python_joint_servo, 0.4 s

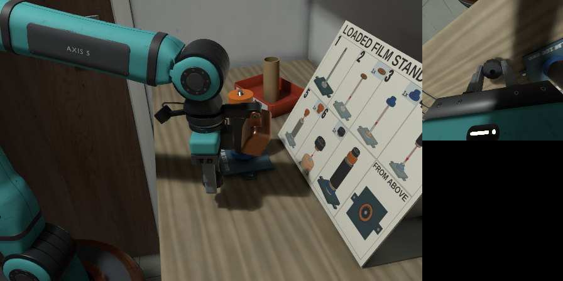R joints 23 -13 117 0 75 -3, 483 -180 915, 0 0 -100, 34 94 0, 38. Camera 383 -800 1391, 14 84 -53, 97 -21 -8
arm.servo_j([0.404, -0.221, 2.039, 0.001, 1.318, -0.057])
arm.gripper.move(0.038)

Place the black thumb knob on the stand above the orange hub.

arm.servo_j([0.318, -0.213, 1.858, 0.000, 1.491, -0.290])
arm.gripper.move(0.023)
